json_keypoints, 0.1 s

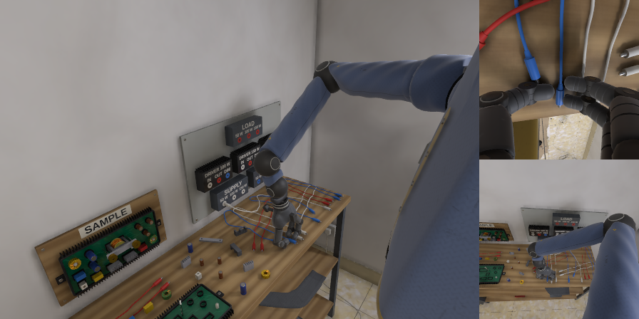R 555 -245 6, -8 -21 -98, -5 -98 21, 13, tips 0 -19 158, 15 17 160, -15 17 160. Base. Camera 113 538 750, 60 -70 -40, -77 -63 -6
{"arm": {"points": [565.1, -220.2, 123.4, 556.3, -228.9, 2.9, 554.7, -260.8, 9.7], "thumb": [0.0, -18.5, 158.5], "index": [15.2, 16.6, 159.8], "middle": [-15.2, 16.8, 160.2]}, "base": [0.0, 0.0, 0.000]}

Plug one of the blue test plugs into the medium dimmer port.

{"arm": {"points": [565.3, -220.2, 121.9, 556.3, -232.9, 2.3, 555.0, -257.7, 7.7], "thumb": [0.0, -14.2, 158.5], "index": [15.2, 12.0, 159.8], "middle": [-15.2, 13.7, 160.1]}}
